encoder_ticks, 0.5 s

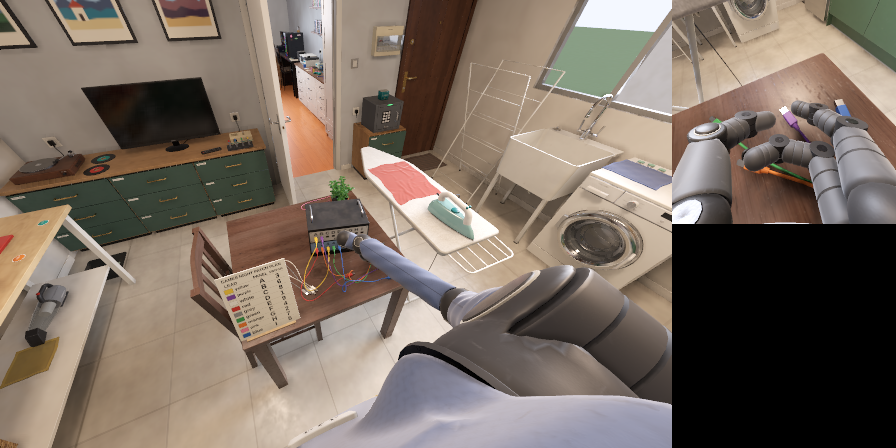R joints 12 35 -18 80 -14 -112 -121, 619 -651 792, -33 -69 -65, -81 56 -18, 0, tips 0 -22 169, 15 18 178, -15 -25 119. Torso joints 916. Base. Camera 125 -53 1737, 61 -39 -69, -54 -84 0
2185,2442,1838,2960,1887,776,666,0,0,-22,169,15,18,178,-15,-25,119,916,0,0,2048

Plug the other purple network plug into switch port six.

2175,2449,1808,2950,1876,816,682,0,0,-22,169,15,18,178,-15,-25,119,916,0,0,2048
